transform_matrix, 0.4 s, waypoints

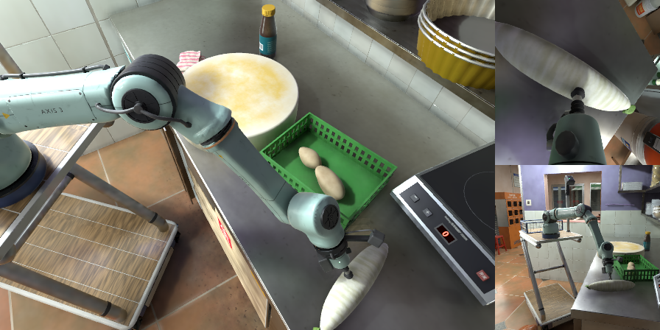R 1077 -34 845, 56 -27 -79, 20 -87 44, 0. Camera 935 -281 1553, -19 56 -81, 96 28 -4
matrix: 0.806 0.201 0.557 1.077 0.404 -0.875 -0.268 -0.034 0.434 0.441 -0.786 0.845; gripper: 0.000

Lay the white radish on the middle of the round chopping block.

matrix: 0.808 0.204 0.553 1.069 0.406 -0.872 -0.272 -0.024 0.427 0.445 -0.788 0.925
